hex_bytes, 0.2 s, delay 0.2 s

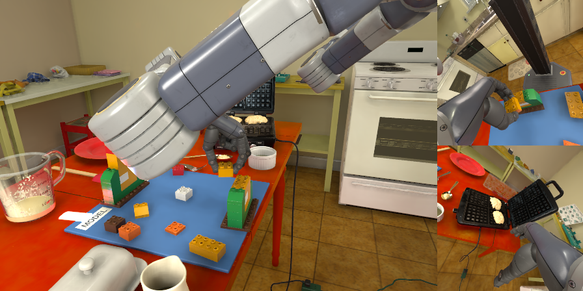R 356 175 1101, 0 100 0, -78 0 62, 96, tips 15 -12 123, 21 106 124, 4 106 125, -13 107 122, -28 104 102. L 9 283 614, -1 100 0, -100 -1 -1, 25, tips 15 -26 124, 22 -66 126, 4 -66 125, -10 -42 56, -22 -42 51. Base. Camera 414, -1 35 94, 100 2 0

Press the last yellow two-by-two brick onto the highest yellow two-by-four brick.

7FC8008028008008000008008008008008008008008008008008008008008008008167B98528098098F0E44800800800800800800800800800800800800800800800800800800
